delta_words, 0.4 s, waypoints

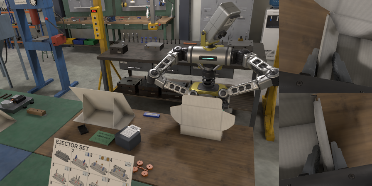R 217 912 1272, -38 85 -37, -90 -24 37, 24. L 439 886 1182, -15 88 -45, -92 4 38, 30. Base. Camera 939, -3 46 89, 100 8 0

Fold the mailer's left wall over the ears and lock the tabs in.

R left 2 down 6 near 1 tipleft 2 close 3 L right 8 down 14 near 4 tipnear 5 tipright 7 close 1 B500500500
